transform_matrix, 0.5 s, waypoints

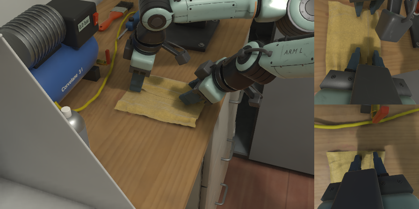R 561 -257 23, 25 -21 -94, -3 -98 21, 36. L 425 -215 27, 56 -45 -70, -43 -87 22, 36. Camera 404 461 541, 12 -77 -63, -99 -13 -2
right matrix: 0.967 -0.028 0.255 0.561 0.027 -0.977 -0.211 -0.257 0.255 0.211 -0.944 0.023; gripper: 0.036
left matrix: 0.709 -0.431 0.558 0.425 -0.177 -0.875 -0.451 -0.215 0.683 0.221 -0.696 0.027; gripper: 0.036

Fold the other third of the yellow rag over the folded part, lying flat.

right matrix: 0.928 0.000 0.374 0.575 0.000 -1.000 -0.001 -0.170 0.374 0.000 -0.928 0.052
left matrix: 0.631 -0.470 0.618 0.432 -0.330 -0.883 -0.334 -0.135 0.702 0.007 -0.712 0.053
